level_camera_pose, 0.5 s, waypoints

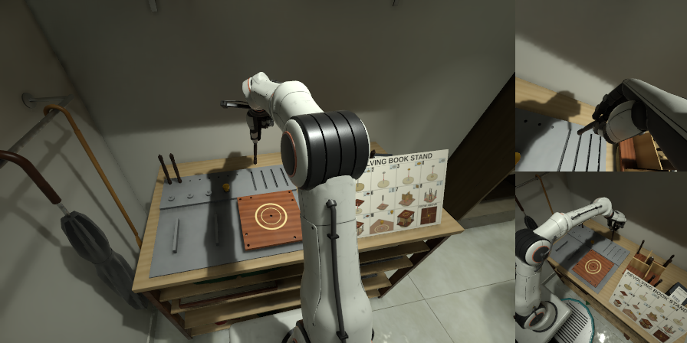R -9 518 778, 0 100 0, 7 0 100, 3, tips 21 54 176, 34 78 178, 9 79 178, -14 61 79, -31 59 72. Base. Camera 1568, 0 67 74, 100 0 0
R498629444500600500507500600003t500500500i500500500m500500500r500500500l500500500 B500500500

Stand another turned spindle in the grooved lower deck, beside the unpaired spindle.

R546623453501600500513500599000t501509497i499496499m500496498l501500500
